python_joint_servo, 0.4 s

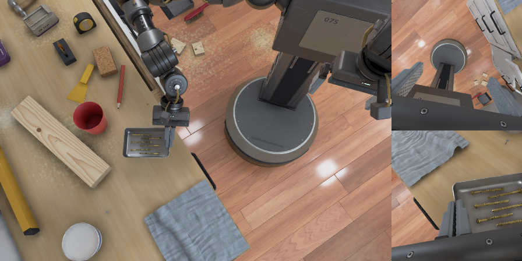R joints 57 79 -65 129 -46 -33 -78, 509 -407 87, 70 12 -70, 29 -95 13, 2. L joints 164 -7 -123 87 -40 75 -162, 385 -34 454, 0 0 -100, 0 -100 0, 110. Torso joints 755. Camera 723 -247 1059, -27 -9 -96, -30 95 0
right.servo_j([0.997, 1.386, -1.133, 2.248, -0.807, -0.582, -1.359])
right.gripper.move(0.002)
left.servo_j([2.863, -0.124, -2.146, 1.520, -0.692, 1.308, -2.826])
left.gripper.move(0.110)
torso.move(0.755)

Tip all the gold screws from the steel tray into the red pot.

right.servo_j([1.374, 1.242, -1.164, 2.217, -1.388, -0.502, -0.700])
right.gripper.move(0.000)
left.servo_j([2.866, -0.125, -2.145, 1.518, -0.694, 1.312, -2.827])
torso.move(0.754)
